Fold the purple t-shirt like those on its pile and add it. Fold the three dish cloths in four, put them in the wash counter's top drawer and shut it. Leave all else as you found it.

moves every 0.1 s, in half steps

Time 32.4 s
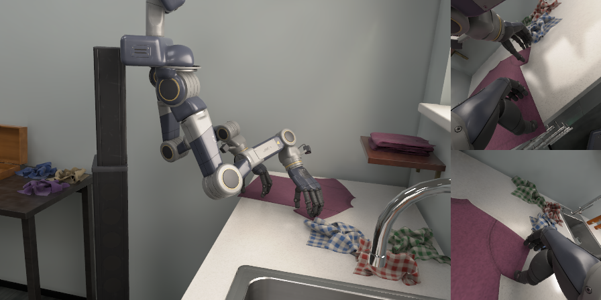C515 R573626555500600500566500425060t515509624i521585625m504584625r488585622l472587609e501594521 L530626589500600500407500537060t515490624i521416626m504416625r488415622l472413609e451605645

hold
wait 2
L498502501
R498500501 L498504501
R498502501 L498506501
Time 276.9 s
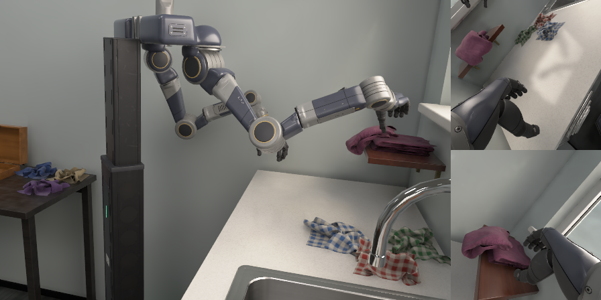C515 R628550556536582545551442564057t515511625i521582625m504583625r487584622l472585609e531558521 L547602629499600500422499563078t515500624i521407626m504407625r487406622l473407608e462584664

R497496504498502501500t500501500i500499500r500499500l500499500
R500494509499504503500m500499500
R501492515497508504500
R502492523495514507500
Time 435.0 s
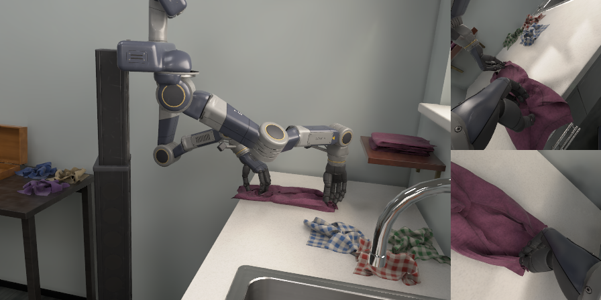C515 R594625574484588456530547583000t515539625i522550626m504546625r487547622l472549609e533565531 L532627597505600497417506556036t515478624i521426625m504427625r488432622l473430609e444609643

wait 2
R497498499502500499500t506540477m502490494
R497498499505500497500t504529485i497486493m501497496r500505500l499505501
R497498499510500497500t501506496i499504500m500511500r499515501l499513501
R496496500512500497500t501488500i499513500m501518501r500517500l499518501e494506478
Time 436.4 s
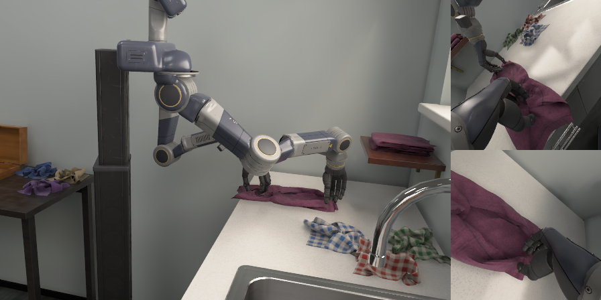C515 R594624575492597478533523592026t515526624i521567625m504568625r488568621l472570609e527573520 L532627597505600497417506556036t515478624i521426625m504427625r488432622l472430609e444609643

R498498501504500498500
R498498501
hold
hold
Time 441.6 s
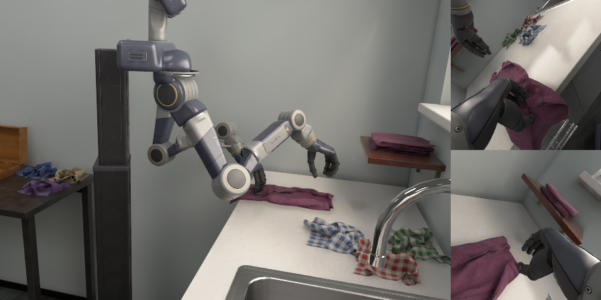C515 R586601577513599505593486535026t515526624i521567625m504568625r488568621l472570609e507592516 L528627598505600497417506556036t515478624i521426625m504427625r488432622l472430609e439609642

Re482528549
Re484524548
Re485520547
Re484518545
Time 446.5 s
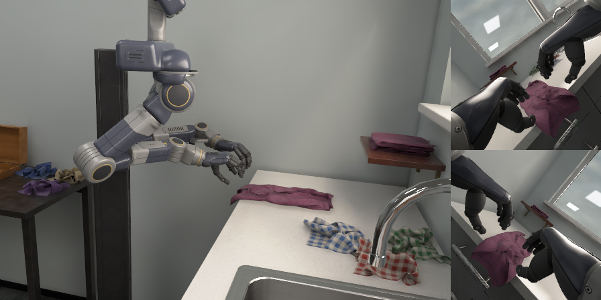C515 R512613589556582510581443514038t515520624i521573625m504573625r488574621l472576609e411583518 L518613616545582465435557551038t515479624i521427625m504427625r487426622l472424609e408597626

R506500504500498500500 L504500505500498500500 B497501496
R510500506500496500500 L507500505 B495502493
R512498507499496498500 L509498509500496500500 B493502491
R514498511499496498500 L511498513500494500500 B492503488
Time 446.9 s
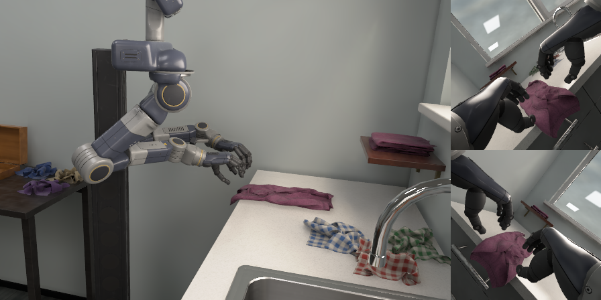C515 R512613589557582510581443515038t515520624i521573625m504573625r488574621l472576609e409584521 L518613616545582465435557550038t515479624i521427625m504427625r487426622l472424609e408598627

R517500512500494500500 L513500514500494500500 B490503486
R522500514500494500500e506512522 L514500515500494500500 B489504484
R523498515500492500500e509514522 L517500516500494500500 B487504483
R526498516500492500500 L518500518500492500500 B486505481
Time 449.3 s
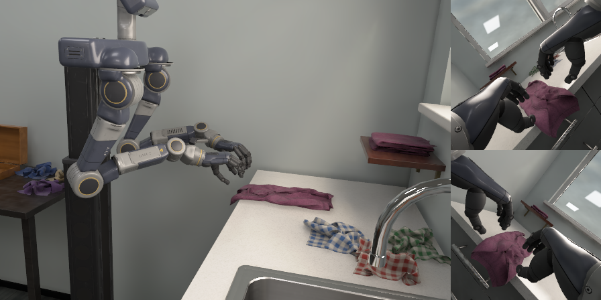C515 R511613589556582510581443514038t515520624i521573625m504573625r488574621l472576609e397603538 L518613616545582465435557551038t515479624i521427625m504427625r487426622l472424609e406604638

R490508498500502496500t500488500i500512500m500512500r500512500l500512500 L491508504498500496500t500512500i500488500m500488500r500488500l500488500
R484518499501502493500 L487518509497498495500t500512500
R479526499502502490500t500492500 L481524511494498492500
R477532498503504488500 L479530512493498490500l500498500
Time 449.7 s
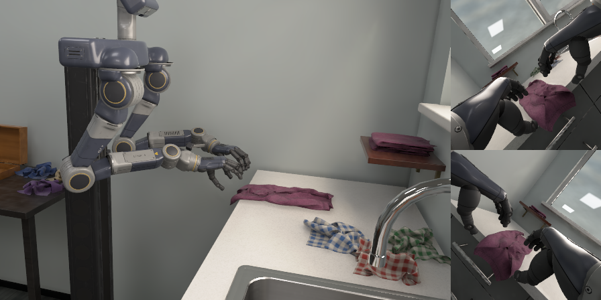C515 R508617588561578510577438512061t515509624i521585625m504585625r488585621l472588609e390600540 L515617617549579462438562548061t515491624i521415625m504415625r487415622l472412609e402602637

R476538501502502486500e465480506 L481536511492498488500i500499500r500499500
R479542503500502487500e495498467 L487538509490498489500
R487540500502502486500 L490540507490496489500
R496540497504504485500 L495544503492496488500
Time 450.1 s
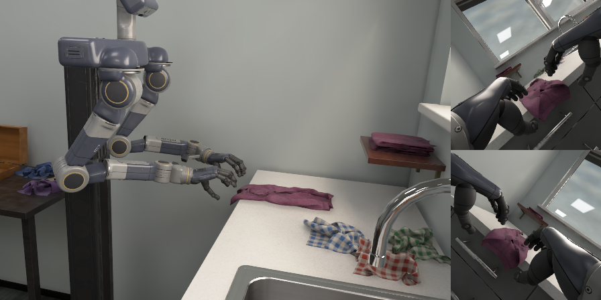C515 R505626589569572509571430511062t515508624i521585625m504585625r488586621l472588609e387598536 L512626619556571458442570542063t515492624i521415625m504415625r487414622l472412609e398599634

R502546499503504488500 L500548500494496487500
R504548500503504488500 L504548498495496489500
R506546499503504488500 L505548496493496490500
R509534500501504488500 L507536492493498490500
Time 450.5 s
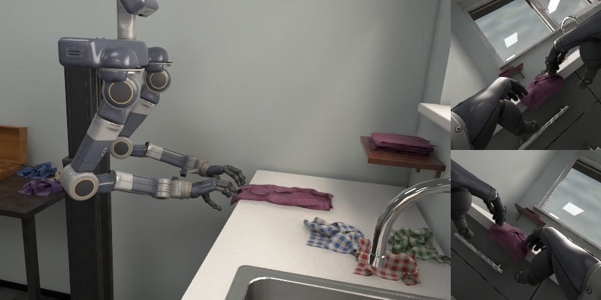C515 R506636589576564509564423507062t515508624i521585625m504585625r488586621l472588609e396602530 L514636618563564457447577536063t515492624i521415625m504415625r487414622l472412609e400600632

R513522500500504491500 L513522491494498492500
R522510500502502495500 L521510488
R531502500 L525502483
R536498500 L531498481m500499501
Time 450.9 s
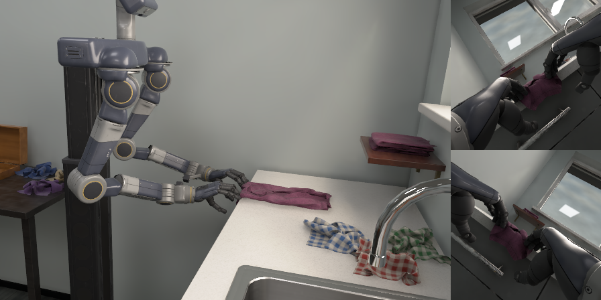C515 R511637589579561508561421506059t515508624i521585625m504580623r488586621l472588609e401604530 L517637616566561456450579534060t515492624i521415625m504420624r488420620l472412609e403602633

R544500499m500505502 L538502477m500495502r499494501
R545504496i500502501m500509503 L541504475m499491502
R543506492m499513504 L540508476m499487503r499486502
R540512487i501506501m499517504 L537512480i500498500m499483504r499481503
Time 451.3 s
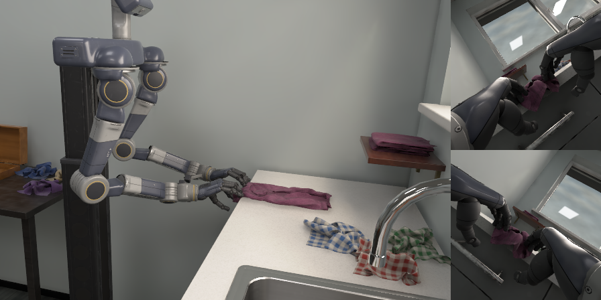C515 R513636591580559509559420507056t515508624i521584626m505573621r488586621l472588609e405606531 L519636615568559456450581532056t515492624i521416625m505427621r488428618l472412609e405603634

R535514485m499520505 Lm499479505r499478504
Rm498523506 Lm499476505r499476504
Rm498526506 Lm498473505r499473503
Rm498528506 Lm498471505r499471503
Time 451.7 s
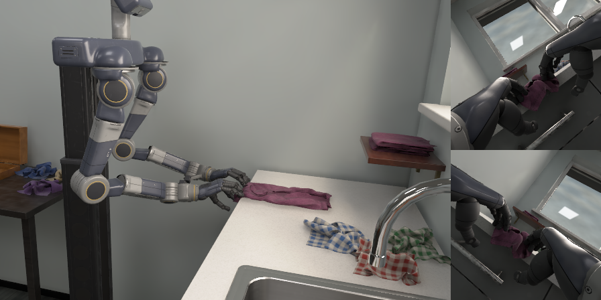C515 R513636591580559509559419507057t515508624i522587626m505573621r488586621l472588609e406606532 L519636615568559457451581532057t515492624i521414625m505426622r488427618l472412609e405603634

R532516484501502506500m498531506 L537512480i501499500m498469504r499469502
Ri499500499m497532505 Lm498467504r499467502
Rm497533505 Lm498466503r498465501
Rm497534504 Lm497465502r498464500
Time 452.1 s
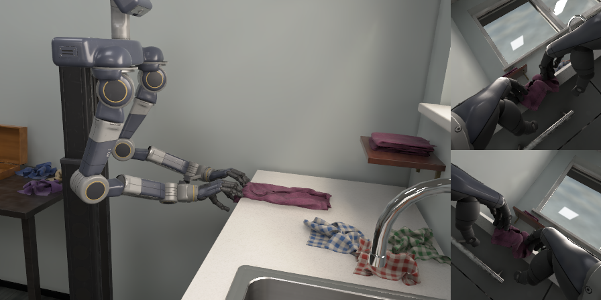C515 R513636591580559508559419507058t515508624i521587625m504575621r488586621l472588609e406606531 L518636616569559457450581531059t515492624i522414625m505424623r488425620l472412609e405603634

R539512483i500499500m497534504 Lm497464501r498463499
Rm497535503 Li499500500m497464501r498463498
R534512483i500498500 L540506478i499501500m497463500r498462498
R527510487m497536503 L532504480m497463500r498462497
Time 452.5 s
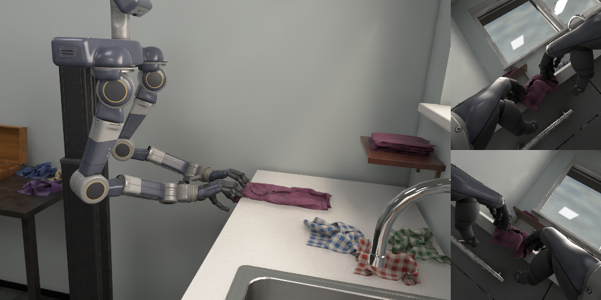C515 R512636591580559508559420507059t515508624i521587625m504578622r488586621l472588609e406606531 L518637616568559457450581531060t515492624i521413625m504421623r488422620l472412609e405603633

R515506495501500502500m497536502 L515506495501500502500t500498500i500504500m497465500r498464498l500502500
Ri500498500 Lr498465497
Ri500499500m500501500 Li500504500
Rm502480501 Lm497473500
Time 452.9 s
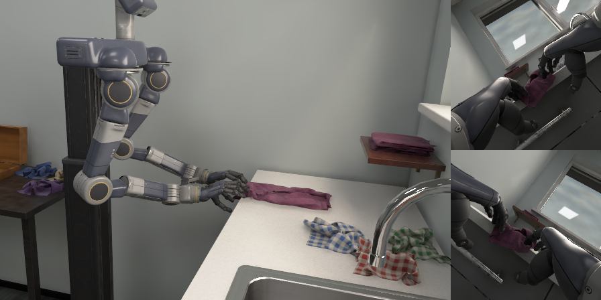C515 R515637590580559508559419507073t515508624i521586625m502605625r488586621l472588609e406606531 L517638616570558458450581529060t515490624i521417625m504414624r488415620l472414609e402601631

Ri500499501m502478501 Lm497474500r497472497
Rm501486500 Li500499500r497473497
Rm501493500 Lm496474500r498489498
L521500492r501513503
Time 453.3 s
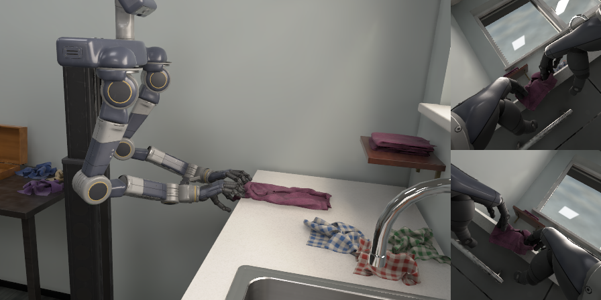C515 R514636591580559508559420507064t515508624i521586626m504588626r488586621l472588609e405606531 L517637616570558457450581530058t515490624i521417625m504418623r485389618l472414609e403602632

Rm501496500 Lm496472501r502520504
Li500499500r502517503
Rm500496500 Lm497473501r501516501
Rm500495499 Li500499500m497473502r501515500
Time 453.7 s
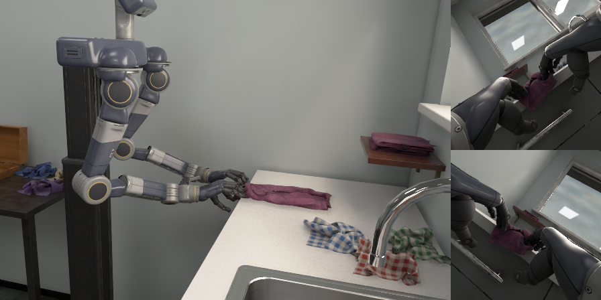C515 R514636591580559508559420507064t515508624i521586626m504587626r488586621l472588609e405606531 L517637616569558457450581530058t515490624i521417625m504418623r487411622l472414609e403602632

Lr501514499
Ri500498499 Li500499500m498473502r501509499
Lm498473502
Rm500496500 Li500499500
Rm500496500 Lr501502500
Lr501501500
hold
Ri500500501 Lr501500500
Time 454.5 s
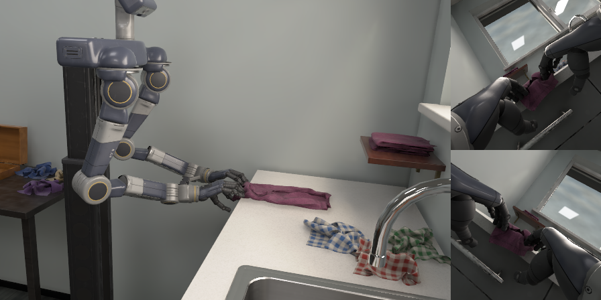C515 R514636591580559508559420507062t515508624i521585625m504586625r488586621l472588609e405606531 L517637616569558457450581531058t515490624i521416625m504419624r488419621l472414609e403602632

R499502498m500495500 L513502494m497474502r500499500
R487498502 L501502497
R480496505 L489502501r499499500
R476492505 L482500504m498479500r499498500
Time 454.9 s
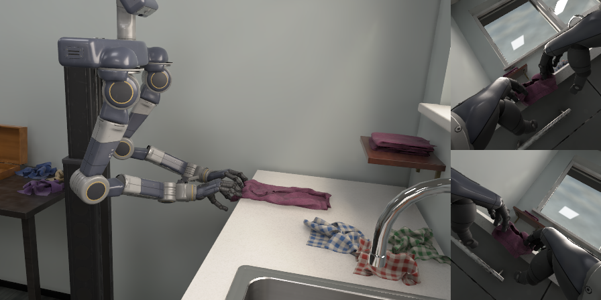C515 R511636591580560508560420507061t515508624i521585626m504583625r488586621l472588609e403605530 L516638616569559458450581531070t515490624i521416625m501394626r488418621l472414609e402601631

R476490505i500501500m501498500 L472500507i500501500m502512500
R472490507m500501500 L469498509m502520500
R477490507m500504500 L474498506m502519499
L486498503m501510499
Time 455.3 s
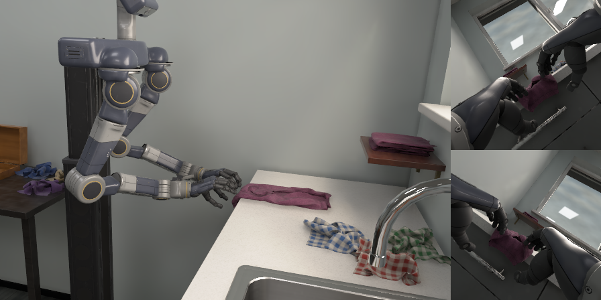C515 R506634593580560509560420507062t515508624i521585626m504584625r488586621l472588609e400604529 L510637617568560457449580531060t515490624i521417625m504414625r487417621l472414609e398599630

hold
hold
hold
hold
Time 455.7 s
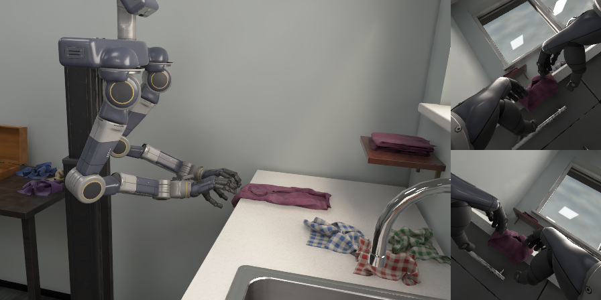C515 R506634593580560509560420507062t515508624i521585626m504585625r488586621l472588609e400604529 L510637617568560457449580531059t515490624i521417625m504416625r487417621l472414609e398598630

hold
hold
hold
hold
hold
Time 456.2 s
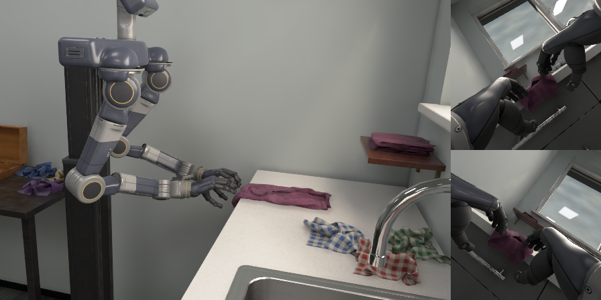C515 R506634593580560508560420507062t515508624i521585626m504585625r488586621l472588609e400604529 L510637617568560457449580531059t515490624i521417625m504416625r487417621l472414609e398598630

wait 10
R497498499e495506503 Le496506502
Re490514503 L498498501e492514502
R498498501e489522501 Le491520500
Re489528501 Le489526501
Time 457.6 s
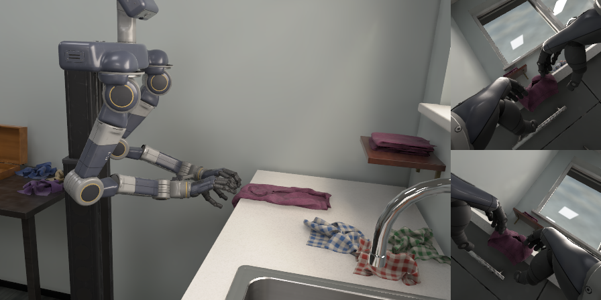C515 R506634593580560508560420507062t515508624i521585626m504585625r488586621l472588609e399606529 L510637618568560458449580531059t515490624i521417625m504416625r487417621l472414609e396601630

Re489532501 Le489530501
Re487532502 L499498498e489530501
Re488532503 Le489530501
Re490532503 Le492530502
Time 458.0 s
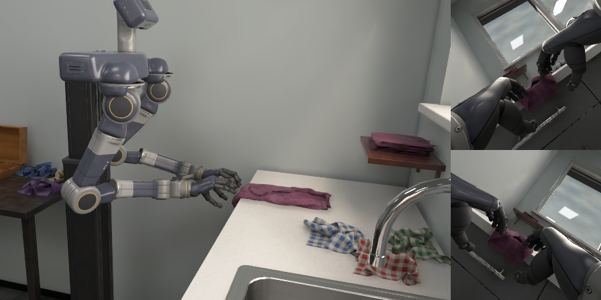C515 R506634593580560508560420507062t515508624i521585626m504585625r488586621l472588609e396613530 L510637617568560457449580531059t515490624i521417625m504416625r487417621l472414609e394608630

Re492530502 L500500500e492528502
R500500500e495524503 Le494522501
Re496516502 Le496516502
L498500501
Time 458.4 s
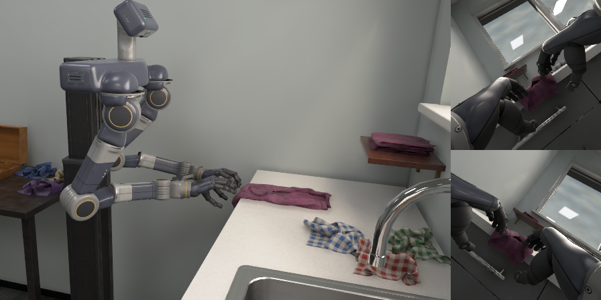C515 R506634593579560508560420507062t515508624i521585626m504585625r488586621l472588609e395619530 L510637617568560457449580531059t515490624i521417625m504416625r487417621l472414609e392613630

hold
hold
hold
hold
Rt500491500i500509500m500509500r500509500l501506498 L500500500499500498500t500508500i500492500m500492500r500491500l500492498
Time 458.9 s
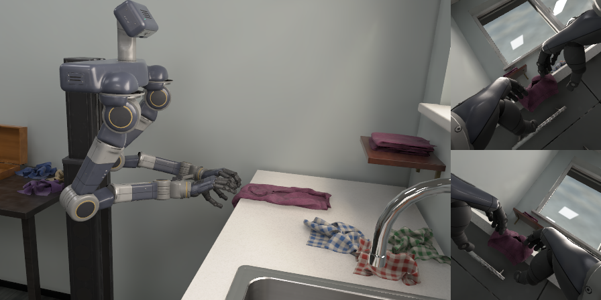C515 R506634593580560508560420507063t515508624i521586626m504586625r488586621l472588609e395619530 L510637618568560457449580531059t515490624i521416625m504416625r487416621l472413609e392613630

R498502501501500497500t500483499i500517499m500517500r500516500l500512495 Lt500517500i500483500m500483500r500486500l500486495
R499502503502500495500t500483499i500514500m500517500l500512495 L501498497498502496500t500518499i500481499m500481500r500484500l500485494
R499502503501498493500t500490499r500509500 L503498496496504493500t500512499
R501504502500498491500i500503500r500505500 L503498496495504494500r500493500
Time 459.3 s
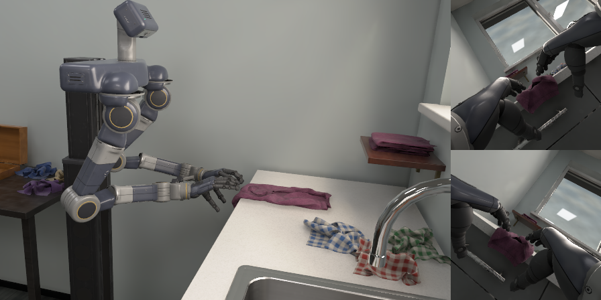C515 R506634593582557510556418507096t515490624i521602625m504604625r488603622l472601604e396619530 L511637617569556455453583530096t515509623i521396625m504396625r487399621l472397603e394613630

R501504502500500491500l500502499 L501498497495502494500i500499500r500496500
R500504504501500493500l500502499 L501498497496502493500
R500502504501498493500 L504496498496502493500
R502502504502498490500 L504498498495504494500
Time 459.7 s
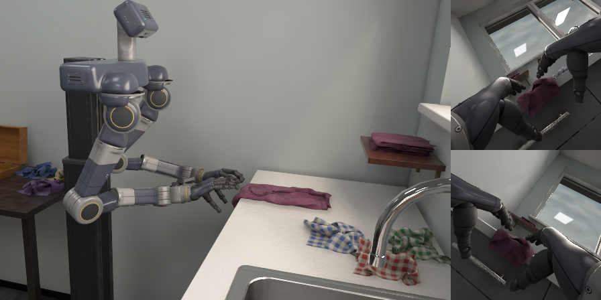C515 R507635594585551511551414507096t515490624i521602626m504604625r487605622l472603603e398620529 L512636616571551452458586529096t515510623i521396625m504396625r487396621l472397603e395614630

R501502502502498490500 L503498496495504494500
R499504503501498493500 L503498496496502493500
R500502504501500493500 L501498497496502491500
R502502504500500491500 L501498497495504494500
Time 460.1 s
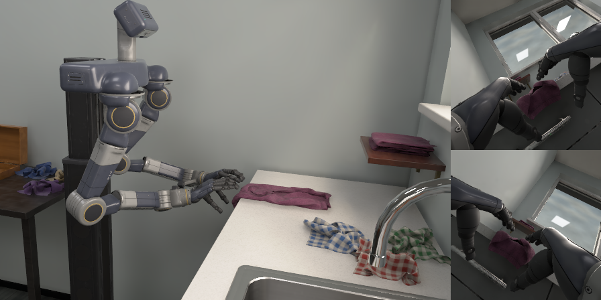C515 R507635595588545512545411506096t515490624i521602626m504604625r488605622l472603603e401621528 L512636616573545449463589526096t515510623i521396625m504396625r487396621l472397603e398616630

R501502502501498493500 L501498497496504495500
R499502503502498495500 L501498497497502495500
L501498497
L499498498499500498500
